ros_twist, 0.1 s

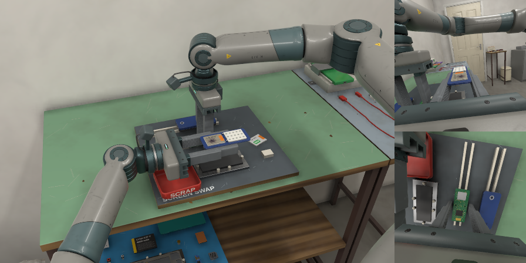R 702 -212 32, 0 0 -100, 93 -37 0, 50. L 569 -176 112, -37 -93 0, -93 37 0, 47. Base. Camera 61 319 671, 63 -50 -60, -63 -78 -1

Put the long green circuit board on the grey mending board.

right_twist: {linear: {x: 0.000, y: 0.000, z: 0.000}, angular: {x: 0.00, y: 0.00, z: 0.00}}
right_gripper: {position: 0.056}
left_twist: {linear: {x: 0.000, y: 0.000, z: 0.000}, angular: {x: 0.00, y: 0.00, z: 0.00}}
left_gripper: {position: 0.037}
cmd_vel: {linear: {x: 0.000, y: 0.000}, angular: {z: 0.00}}
